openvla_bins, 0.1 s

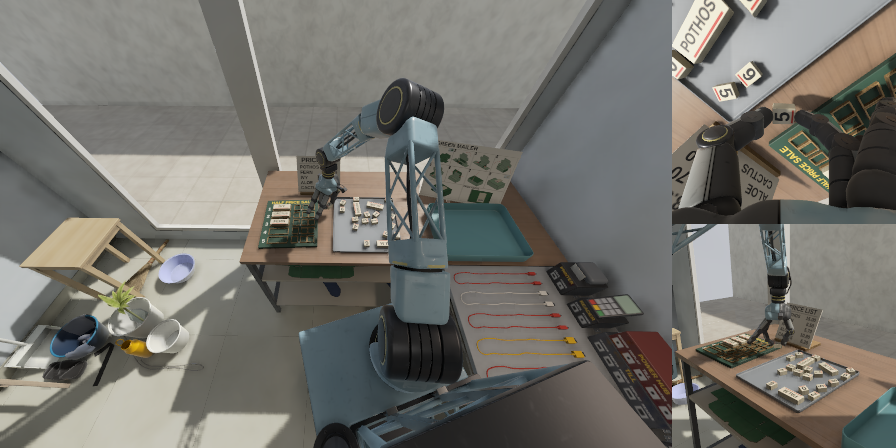R -37 -107 1147, -2 65 76, -66 57 -50, 29, tips 0 -27 176, 30 120 161, 0 25 178, -30 114 166. Camera 908, 0 -62 -78

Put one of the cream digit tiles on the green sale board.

115 125 130 128 112 107 24 128 128 128 128 128 128 128 128 128 128 128 128
